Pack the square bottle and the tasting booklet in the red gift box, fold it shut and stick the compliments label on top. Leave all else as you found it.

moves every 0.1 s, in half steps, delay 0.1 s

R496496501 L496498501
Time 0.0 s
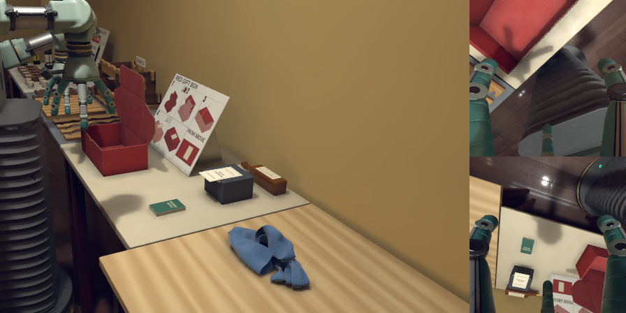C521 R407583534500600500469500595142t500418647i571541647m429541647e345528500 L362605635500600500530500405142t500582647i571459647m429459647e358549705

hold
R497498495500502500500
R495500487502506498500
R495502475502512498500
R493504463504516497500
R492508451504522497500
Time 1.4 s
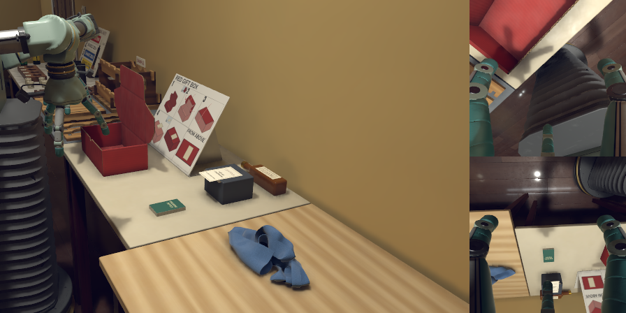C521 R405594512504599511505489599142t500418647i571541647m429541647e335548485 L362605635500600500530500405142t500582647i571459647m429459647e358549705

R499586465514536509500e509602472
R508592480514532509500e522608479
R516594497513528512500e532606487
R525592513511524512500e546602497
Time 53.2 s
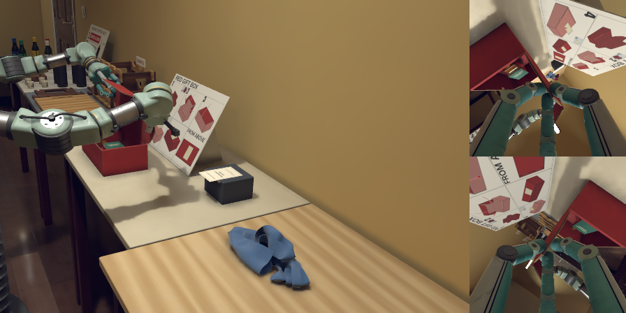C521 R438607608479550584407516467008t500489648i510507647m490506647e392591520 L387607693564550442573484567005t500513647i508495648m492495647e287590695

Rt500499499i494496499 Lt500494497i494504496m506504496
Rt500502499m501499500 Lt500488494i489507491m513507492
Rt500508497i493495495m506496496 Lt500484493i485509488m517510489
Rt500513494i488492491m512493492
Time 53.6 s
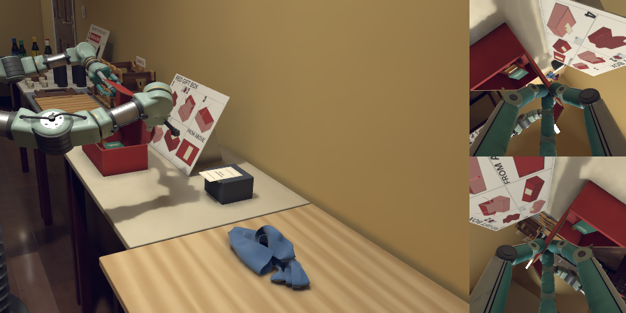C521 R438607608479550584407516467004t500489647i506505647m492505646e392591520 L387607693564550442573485567001t500511646i506495646m494496646e287590695

Rt500516492i485490488m515491489 Lt500486493
R493498497500502500500 L495498497500498500500
R482498493502512508500m514491491 L485498489493488504500e478528504
R469498488502524518500 L475500478483474506500
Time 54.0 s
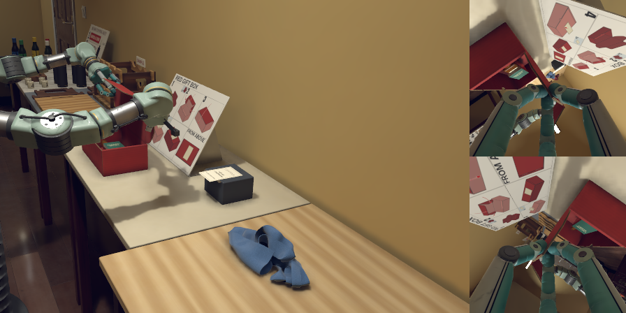C521 R438607608480550584406515468001t500490647i505506646m494505645e392592519 L387607693564550442572485568001t500510647i505495646m494496646e286591696

R454500487503536526500e483562426 L465500466477464509500
R444500487506540527500e476570419 L461500459473458509500
R439500492508542529500e473570426 L463500450471458508500
R434500499510542529500 L469500445471458506500
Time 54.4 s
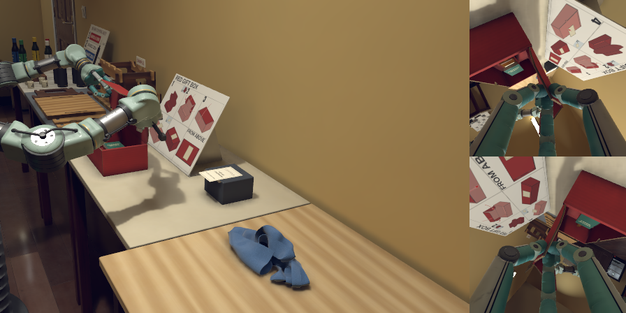C521 R432607605490547588401503487000t500491647i505504646m494505645e389601507 L382607689573547450558497582000t500510646i506496646m495496646e274600699

R432500508511542526500 L473500438470458502500
R431502514513540526500 L478502433472460502500
R433504520513540524500 L482504430471462500500
R435508523515538522500 L486506431473464497500
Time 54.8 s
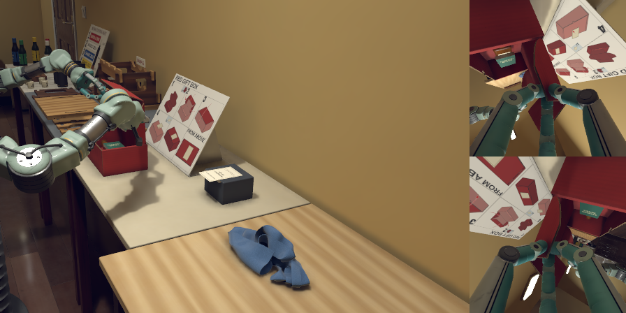C521 R423607606504541591401490509000t500491646i505505646m494505646e384609497 L378607680582541461539510592000t500509646i506495646m495495646e264607700

R436512527516536521500 L491510433473464495500
R436516529518534521500 L492514432473466495500
R440520528518532521500 L494518432472468493500t500489494
R442524528518528521500t500511495i487489491m511490491 L493524436472472493500t500491496i488509492m512509492
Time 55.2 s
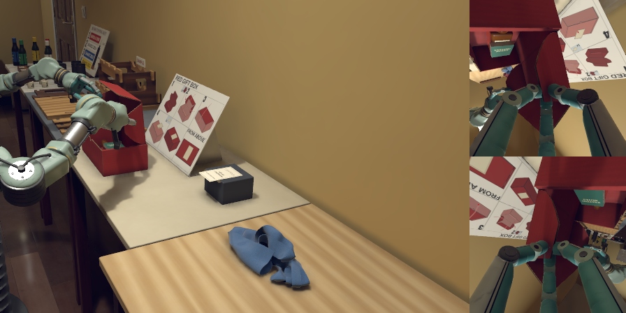C521 R414609609518535592406478526002t500492645i506507646m494507646e381616494 L377609672589535472521522595001t500509645i506494647m495494647e260613698

R449530518517522515500t500506497i493492494m506492495 L489530443478478490500t500496498i493506495m506507495
R453538509516514509500t500504499i495493496m503493497 L482538453484486491500t500496499i494506496m505507496
R459548498513506504500t500505498i493492495m504491496 L476548462492494489500t500495498i492508494m505508495e471552477
R464554493512500498500t500507498i491490494 L476554470496500491500t500493497i491509493m506509494e465548478
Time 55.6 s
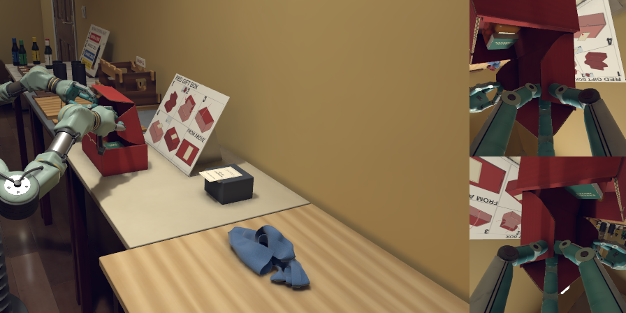C521 R408613611526528592411471534006t500491646i508509648m495510646e376625494 L375613665594528480512529595005t500511646i508492648m495492647e257622694

R467558490509498496500t500508497i489490493m505489495 L475560476500504490500t500492497i489509493m507510494e459542480
R474558491507496495500t500509496i487489491m506488494 L477560478500504492500t500491496i488510491m507511493e463542479
R480546494505496497500t500510495i486489490m506487493 L485546485501504494500t500490496i486510491m507512493
Rt500511494i485489489m506486493 Lt500489495i485511490m508513493
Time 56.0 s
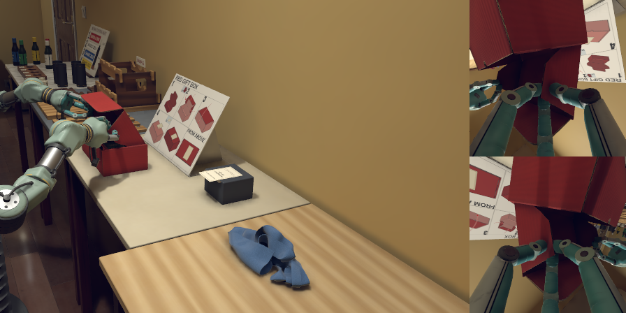C521 R404621609527523594410472533006t500490646i509508648m496511646e369631490 L372620663595523480514528595005t500511646i509493648m497491646e251629691

Rt500512494i483488488m506485493 L498516492t500488495i483511489m508514493
Lt500487494i482511488m508515492
R497506505t500514493i482488487m507483492 Lt500486493i481512487m509516491
hold
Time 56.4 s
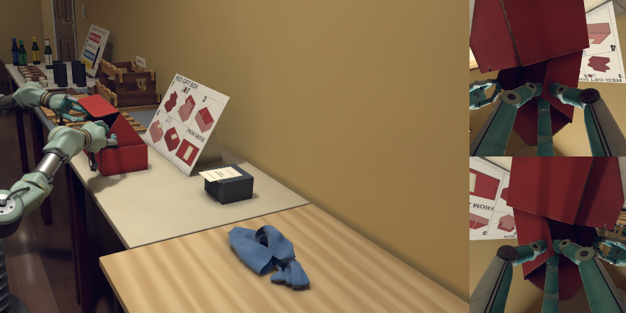C521 R403622608527522594409473532006t500490646i508508648m497511645e368633490 L371622662596522480514527595005t500511646i509493648m497491646e250630691

L501506494t500489495i486509491m509509494
L497506496t500496498i495503497m502504498
L493506497t500501500i501500500m499500500
Rt501514493i481488487m506482492 Lt500503500i502499500m498499500
L494504499t500504500i503499499m497499499
Lt500504500i504498499m496499499
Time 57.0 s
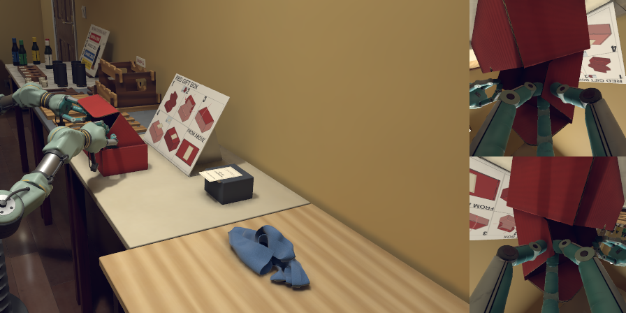C521 R403622608527522594409473532005t500490646i508508648m497511645e368633490 L371622662595522479515528595010t500514646i511492648m495489646e249629691

L498500500t500510500i509496499m488497500
Rt501515493m505481492 Lt500510501i507497500m489499501
Lt500509501m491500501
Lt500504501
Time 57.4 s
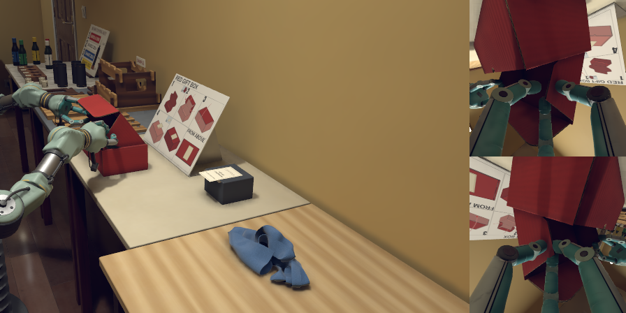C521 R403622608527522594409473532005t500490646i508507648m496510646e368633490 L370623662595523478515528595027t500524647i518489647m485488646e249629691

L496498499t500503500i505498500m493498501
L480498490500504500500t500501499m494498500
Rt501515492i481489487m505480492 L462498481500508500500m495498500
Rt501515492 L446496474498512500500
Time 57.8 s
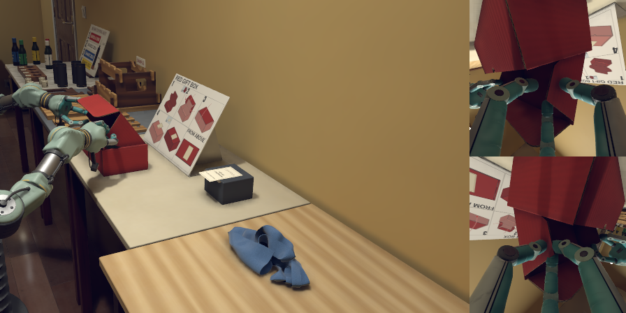C521 R403622608527522594409473532005t500490646i508507648m496510646e368633490 L369623661595523478516528595036t500528646i522487647m478487647e247629692

Rt501515492m504479492 L437494480497512505500
Rt501515492 L433484513491510514500t500500501
Rt501515492 L432474548487508527500t500504501i504498500m496498500e442398548
Rt501515492 L440460567493510536500t500512501i512493500m489494500
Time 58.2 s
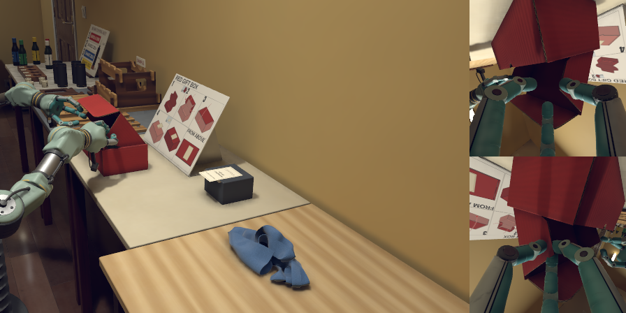C521 R403622608527522594409473532005t500490646i508507648m496510646e368633490 L360622660593525472520531593038t500528647i523487647m476486647e239622695

Rt502515492 L452448565504516540500t500519500i517490500m483491500
Rt502515492 L468434545522526540500m486492500
Rt502515492 L483424526537536540500i508495499
Rt502516492 L492418512546544538500
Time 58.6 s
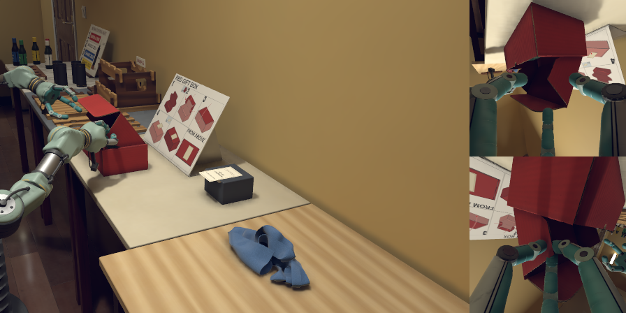C521 R403622608527522594409473532005t500490646i508507648m496510646e368633490 L353616669583544466521533592074t500546647i539478647m461478647e238604702

Rt502516492 L497414505550548537500
Rt502516492 L498412502553548538500
Rt502516492 L498412500555548538500
Rt502516492 L503418495555548538500
